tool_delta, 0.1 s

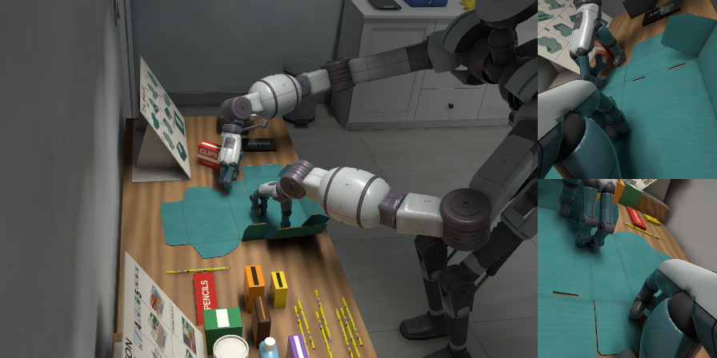R -50 1143 1637, 3 99 -11, -25 -10 -96, 27, tips 21 24 135, 25 89 135, 8 54 93. L 84 1126 1444, -1 100 0, 62 1 -78, 86, tips 21 -3 152, 29 -109 154, 5 -109 154. Base. Camera 1147, 4 56 83, 100 -7 0

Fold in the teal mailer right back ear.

R501508504496502500485t504505498i500500500m500500500 L501503526500501500498t501497501i501499501m501499501 B500500500
